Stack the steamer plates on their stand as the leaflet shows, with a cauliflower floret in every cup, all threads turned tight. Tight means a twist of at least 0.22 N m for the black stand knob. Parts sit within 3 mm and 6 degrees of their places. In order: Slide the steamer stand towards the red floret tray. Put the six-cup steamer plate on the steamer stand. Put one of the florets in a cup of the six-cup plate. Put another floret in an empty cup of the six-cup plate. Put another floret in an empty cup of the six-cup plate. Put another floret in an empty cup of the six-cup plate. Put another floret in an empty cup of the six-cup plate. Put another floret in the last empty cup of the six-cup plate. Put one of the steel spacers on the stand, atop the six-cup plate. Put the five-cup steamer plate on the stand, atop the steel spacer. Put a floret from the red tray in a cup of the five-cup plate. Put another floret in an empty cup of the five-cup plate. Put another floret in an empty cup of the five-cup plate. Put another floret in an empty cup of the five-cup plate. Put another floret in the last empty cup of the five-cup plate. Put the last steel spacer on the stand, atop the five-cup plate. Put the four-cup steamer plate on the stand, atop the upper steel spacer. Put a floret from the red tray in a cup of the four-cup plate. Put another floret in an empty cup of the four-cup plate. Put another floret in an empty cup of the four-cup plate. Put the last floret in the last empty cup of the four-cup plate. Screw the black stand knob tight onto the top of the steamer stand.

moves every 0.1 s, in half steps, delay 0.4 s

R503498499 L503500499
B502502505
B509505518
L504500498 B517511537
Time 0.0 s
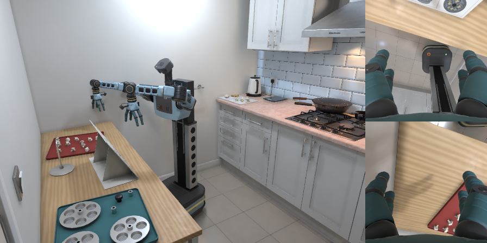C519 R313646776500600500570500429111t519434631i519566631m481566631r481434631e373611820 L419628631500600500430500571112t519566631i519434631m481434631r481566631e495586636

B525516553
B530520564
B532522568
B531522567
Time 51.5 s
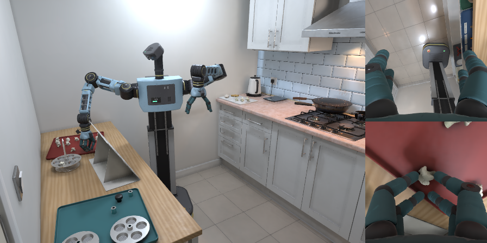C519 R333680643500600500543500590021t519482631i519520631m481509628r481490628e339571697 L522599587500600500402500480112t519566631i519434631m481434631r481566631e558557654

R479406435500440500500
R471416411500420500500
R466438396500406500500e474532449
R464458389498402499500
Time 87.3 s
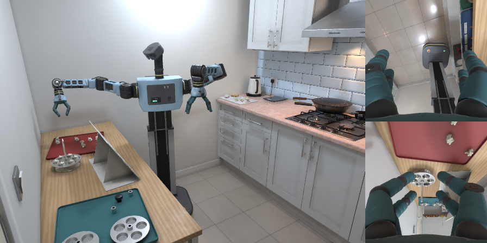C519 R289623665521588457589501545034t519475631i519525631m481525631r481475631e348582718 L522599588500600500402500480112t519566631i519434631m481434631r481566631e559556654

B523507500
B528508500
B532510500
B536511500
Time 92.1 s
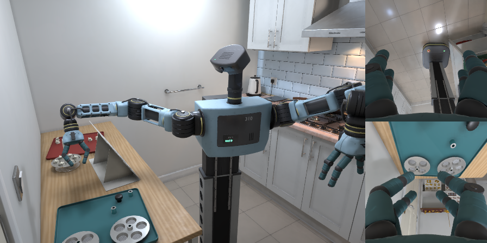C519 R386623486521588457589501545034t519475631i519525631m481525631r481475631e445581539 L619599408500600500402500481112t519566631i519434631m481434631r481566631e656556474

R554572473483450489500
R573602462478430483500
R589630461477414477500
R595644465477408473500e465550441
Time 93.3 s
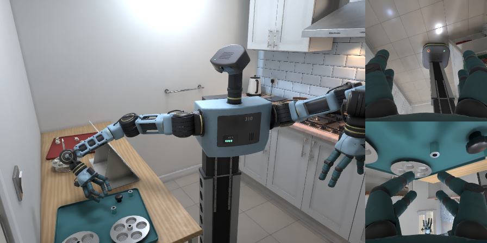C519 R411662481568570477531500595034t519475631i519525631m481525631r481475631e438597527 L619599408500600500402500481112t519566631i519434631m481434631r481566631e656556474

R502500501500500500500
hold
R502498501
R503500502
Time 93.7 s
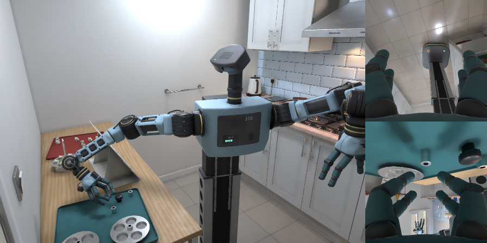C519 R413666484570569481526500597034t519475631i519525631m481525631r481475631e438599525 L619599408500600500402500481112t519566631i519434631m481434631r481566631e656556474

R510510499
R518524498498500499500
R528540494
R535548494
R536548493
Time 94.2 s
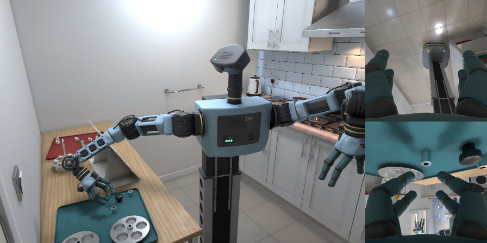C519 R413667483570569481526500597034t519475631i519525631m481525631r481475631e438599525 L619599408500600500402500481112t519566631i519434631m481434631r481566631e656556474

R533540493t500506500i500493500m500494500r500506500
R522526496t500504500i500497500m500498500r500502500
Rt500505499i500491498m500492498r500508498
Rt500505500i500494500m500495500r500505500
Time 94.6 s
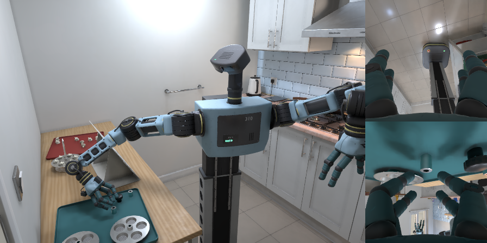C519 R417673482571568481526501597034t519475631i519525631m481525631r481475631e439602526 L619599408500600500402500481112t519566631i519434631m481434631r481566631e656556474

Rt500505500
Ri500496501m500497501r500503501
Rt500499500i500501500m500496500r500504500
Rt500502499i500495498m500497499r500502499
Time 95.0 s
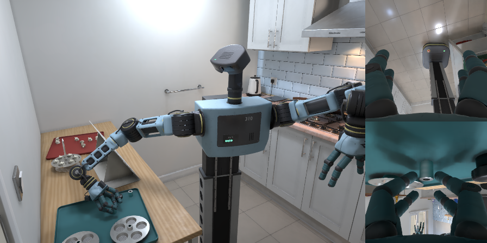C519 R421677481571568481525501597023t519480631i519519631m481520631r481480630e440603527 L619599408500600500402500481112t519566631i519434631m481434631r481566631e656556474

Rt500507498i500489496m500492497r500508497
Rt500511496i500483493m500487494r500512494
R501494503t500511496i500483493m500487494r500513494
R501474503t500511496i500482493r500509496
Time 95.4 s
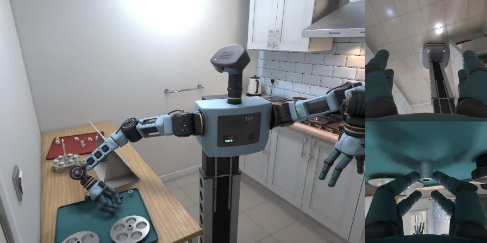C519 R421677481571568481526501597020t519482631i519518632m481516631r481485631e440604527 L619599408500600500402500481112t519566631i519434631m481434631r481566631e656556474

R503448499500502500500m500495498
R502410482500506500500
R498382463500516500500r500505498e498434521
R479364455501534498500e507438526
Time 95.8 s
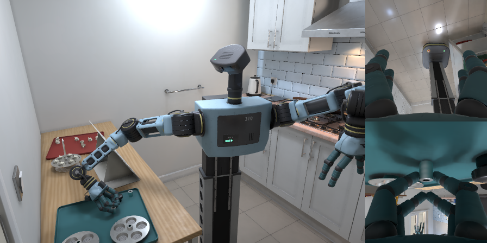C519 R421677481571568481526501597015t519484630i519516631m481506627r481494627e440603527 L619599408500600500402500481112t519566631i519434631m481434631r481566631e656556474

R456360461499556497500e514444533
R427362483499576497500
R410370505497588498500
R414392517497580498500
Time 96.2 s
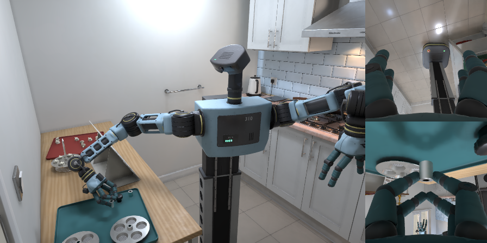C519 R420664478569569478530501595015t519484630i519516631m481506627r481494627e440598530 L619599408500600500402500481112t519566631i519434631m481434631r481566631e656556474

R432420519497564498500
R458450513498540499500
hold
hold
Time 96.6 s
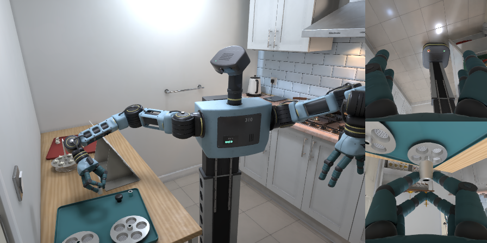C519 R409643474556569454563500577015t519484630i519516631m481506627r481494627e443589536 L619599408500600500402500481112t519566631i519434631m481434631r481566631e655557474

hold
R501498503498502499500
hold
hold
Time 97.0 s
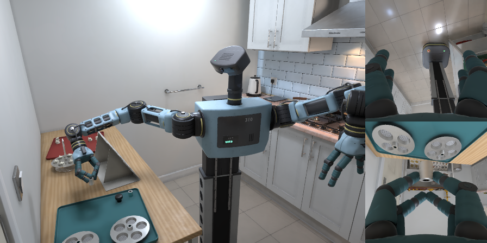C519 R402635476545568442579500562015t519484630i519516631m481506627r481494627e446585540 L619599408500600500402500481112t519566631i519434631m481434631r481566631e655557474

hold
B496499500
B489497500
B481494500
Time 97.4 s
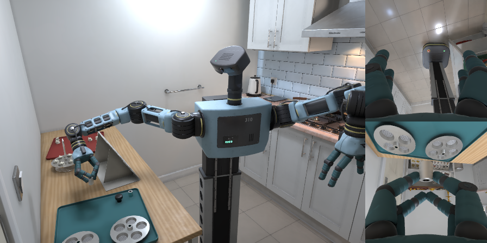C519 R402635476544568442580500561015t519484630i519516631m481506627r481494627e446585540 L619599408500600500402500481112t519566631i519434631m481434631r481566631e655557474

B473492500
B465490500
B458487500
B451485500
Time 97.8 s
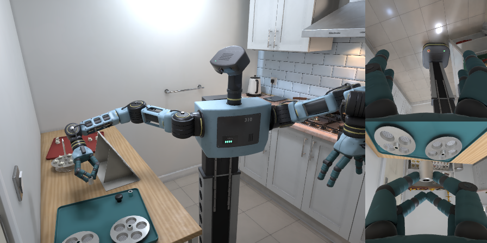C519 R401635477544568442580500561015t519484630i519516631m481506627r481494627e445585541 L618599409500600501402500481112t519566631i519434631m481434631r481566631e655557476

B445484500
B440483500
B436481500
B432480500
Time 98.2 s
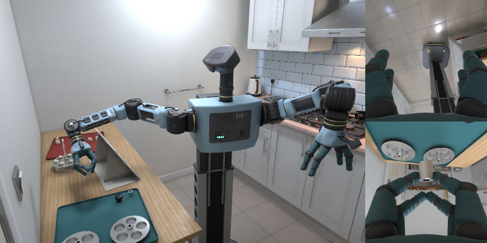C519 R394635490544568441580500561015t519484630i519516631m481506627r481494627e439586554 L612599422500600500402500481112t519566631i519434631m481434631r481566631e648557488

B430479500
R501498503 B428479499
B427478499
B427478500
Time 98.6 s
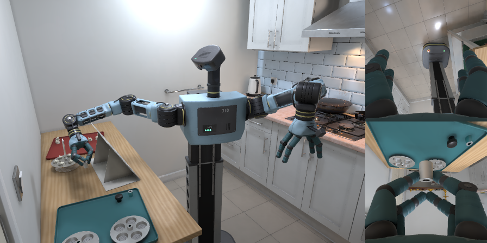C519 R381635515544568441580500561015t519484630i519516631m481506627r481494627e427585576 L598599447500600500402500481112t519566631i519434631m481434631r481566631e637557510

B429479500
B431480500
B434481500
B438481500
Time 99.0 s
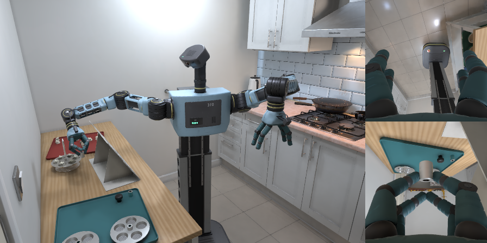C519 R367635542544568441580500560015t519484630i519516631m481506627r481494627e413585603 L584599474500600500402500481112t519566631i519434631m481434631r481566631e622557537

B442483500
B448484500
B454486500
B461488500
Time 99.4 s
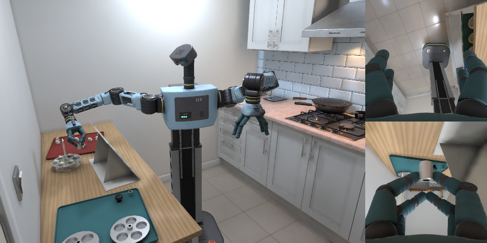C519 R355635565544568441580500560015t519484630i519516631m481506627r481494627e399585629 L572599497500600500402500481112t519566631i519434631m481434631r481566631e609557563

B468491500
B476493500
B485496500
B493498500
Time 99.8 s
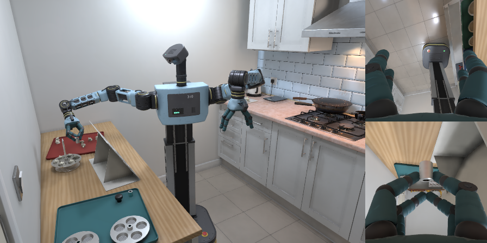C519 R343635588544567441580500560015t519484630i519516631m481506627r481494627e388585649 L560599520500600500402500481112t519566631i519434631m481434631r481566631e598557583

hold
hold
hold
hold
